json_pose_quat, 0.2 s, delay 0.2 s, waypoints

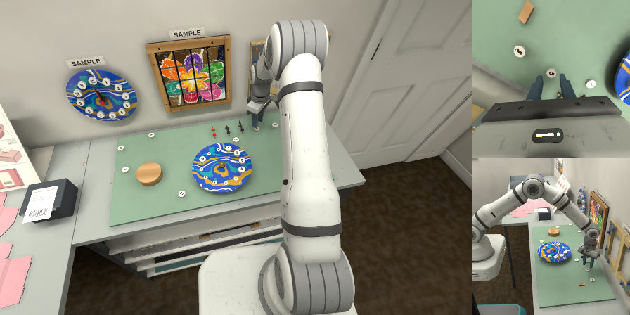R 677 -29 63, 0 -1 -100, -77 64 0, 34. Base. Head -7 53. Camera -3 141 748, 59 -7 -80, -12 -99 0
{"arm": {"position": [0.677, -0.029, 0.063], "rotation": [0.001, 0.424, -0.906, 0.003], "gripper": 0.034}, "base": [0.000, 0.000, 0.000], "head": [-0.119, 0.930]}

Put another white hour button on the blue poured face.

{"arm": {"position": [0.679, -0.027, 0.029], "rotation": [0.002, 0.422, -0.907, 0.003]}, "head": [-0.117, 0.929]}
